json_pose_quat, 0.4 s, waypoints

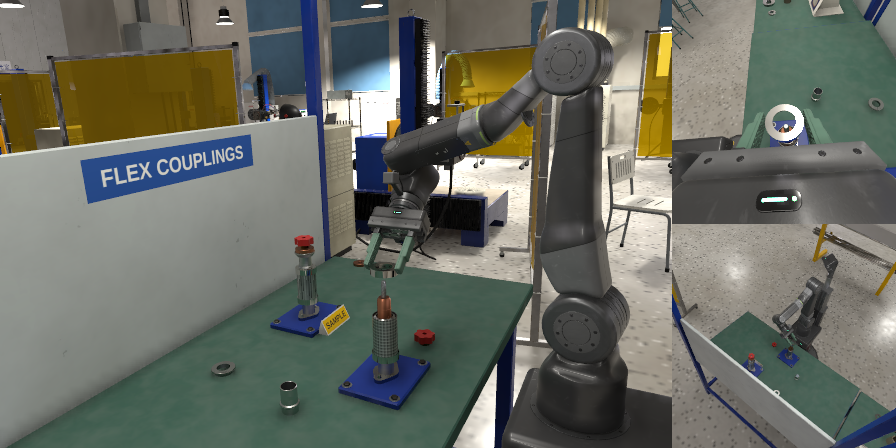R 410 71 250, 1 77 -64, 100 -1 0, 54. Base. Camera 11 912 580, 50 -83 -26, -86 -50 -5
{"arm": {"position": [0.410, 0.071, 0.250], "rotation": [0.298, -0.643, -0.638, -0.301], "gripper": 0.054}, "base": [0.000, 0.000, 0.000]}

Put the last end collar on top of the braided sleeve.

{"arm": {"position": [0.411, 0.073, 0.203], "gripper": 0.044}}
